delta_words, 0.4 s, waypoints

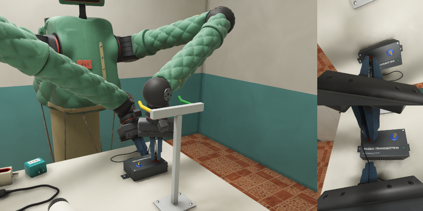R -39 400 794, 43 78 -45, -73 0 -69, 0. L -1 367 726, 0 100 0, -100 0 1, 8. Camera 1220, 1 27 96, 100 -2 0

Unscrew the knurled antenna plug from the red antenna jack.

R right 0 close 1 L right 0 ccw 51 close 3
